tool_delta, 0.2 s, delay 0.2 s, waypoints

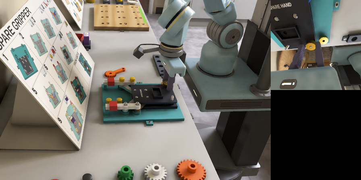R 123 437 723, 0 100 0, -21 0 98, 32. Camera 1337, 4 55 83, 100 -7 0

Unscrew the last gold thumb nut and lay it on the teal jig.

R494501500500500549501
